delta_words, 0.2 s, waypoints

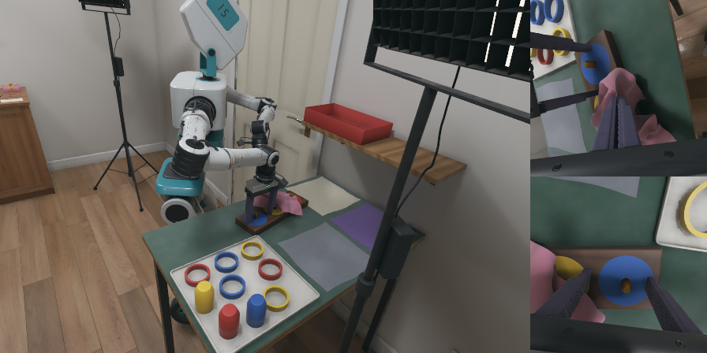R 30 681 936, -5 100 6, -80 0 -60, 89. L 37 638 1054, 12 82 -56, -44 55 71, 2. Base. Camera 723, 4 48 88, 100 -8 0

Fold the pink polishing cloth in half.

R left 3 down 19 near 4 tipaway 1 tipleft 1 open 2 L left 9 down 1 near 8 tipleft 1 close 1 B500500500
